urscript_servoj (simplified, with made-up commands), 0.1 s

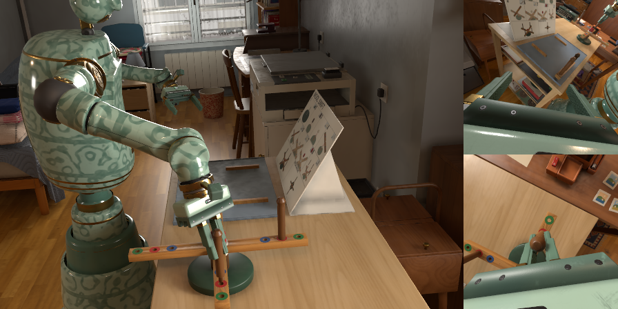R joints 24 100 -40 79 109 -63 -120, 367 -719 950, 19 -26 -95, -82 -57 -1, 16. L joints -42 65 30 122 138 -53 126, 355 307 947, 41 -78 -47, -85 -51 11, 110. Torso joints 324. Base. Camera 320 -1533 1486, 10 92 -38, 99 -13 -6
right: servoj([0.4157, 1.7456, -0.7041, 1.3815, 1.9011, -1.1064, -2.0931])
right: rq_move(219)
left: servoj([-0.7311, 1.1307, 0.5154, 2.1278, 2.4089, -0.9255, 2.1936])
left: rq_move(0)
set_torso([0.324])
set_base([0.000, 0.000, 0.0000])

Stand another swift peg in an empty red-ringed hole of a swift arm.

right: servoj([0.4131, 1.7338, -0.7068, 1.3721, 1.8897, -1.0966, -2.0976])
right: rq_move(255)
